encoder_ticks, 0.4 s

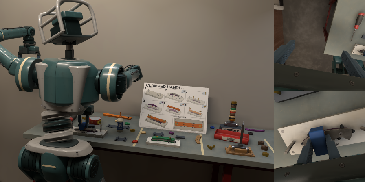R joints 92 6 -111 121 -100 71 -65, 256 22 850, 1 0 -100, 3 -100 0, 30. L joints -3 120 17 98 122 -98 16, 367 430 1156, 0 0 -100, 0 -100 0, 110. Torso joints 381. Base. Camera -1151 -572 1388, 96 20 -21, 21 -98 5
3095,2112,781,3421,908,2856,1305,30,2011,3413,2245,3165,3433,938,2229,110,381,0,0,2048

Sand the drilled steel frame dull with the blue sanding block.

3086,2074,787,3387,913,2858,1309,21,2010,3413,2246,3167,3433,940,2230,110,381,0,0,2048
